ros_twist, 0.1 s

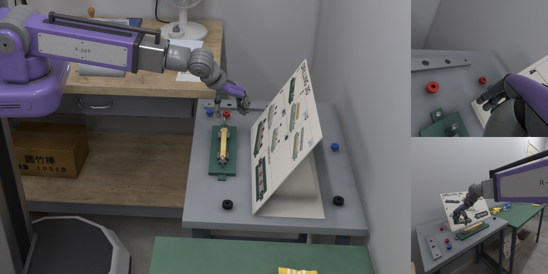R 668 -30 931, 0 -1 -100, 91 41 -1, 59, tips 15 11 122, 21 86 123, 4 84 123, -12 83 120, -28 87 105. Base. Camera 510 -1499 1844, 5 82 -57, 100 -5 1

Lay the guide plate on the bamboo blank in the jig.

twist: {linear: {x: 0.056, y: 0.199, z: -0.033}, angular: {x: 0.02, y: 0.02, z: 1.20}}
gripper: {position: 0.050}
thumb: {thumb_x: 0.000, thumb_y: 0.000, thumb_z: 0.000}
index: {index_x: 0.000, index_y: -0.013, index_z: 0.002}
middle: {middle_x: 0.000, middle_y: -0.031, middle_z: 0.001}
ring: {ring_x: 0.000, ring_y: -0.022, ring_z: 0.000}
little: {little_x: -0.001, little_y: -0.012, little_z: 0.000}
cmd_vel: {linear: {x: 0.000, y: 0.000}, angular: {z: 0.00}}
